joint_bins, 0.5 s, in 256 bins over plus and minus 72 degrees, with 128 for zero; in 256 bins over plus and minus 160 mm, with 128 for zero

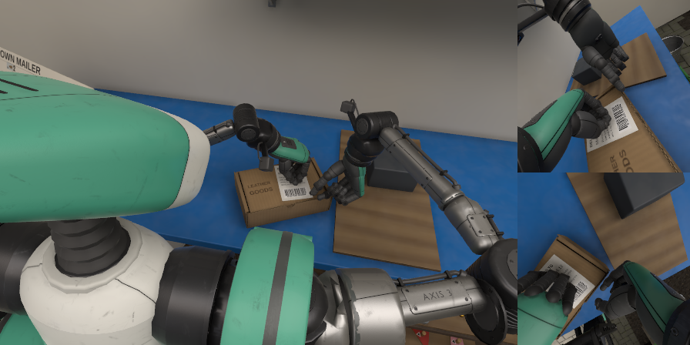R joints 94 77 -83 111 101 -88 100, 426 -258 894, -31 69 -65, 27 -59 -76, 7, tips 15 31 124, 15 63 125, 7 43 74, -10 40 66, -21 39 59. L joints 69 1 -62 88 51 -73 5, 471 -192 877, 1 -3 -100, -40 91 -3, 0, tips 14 -46 122, 21 -51 124, 3 -48 124, -13 -51 122, -28 -53 109. Torso joints 191. Base. Camera -81 -216 1513, 65 13 -74, 20 -98 0

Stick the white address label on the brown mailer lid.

128 135 129 129 129 127 123 27 128 125 128 128 131 128 128 128 128 128 128 128 128 128 128 128 128 128 128 128 128 128 0 128 128 128 128 128 128 128 128 128 128 128 128 128 128 128 128 128 128 128
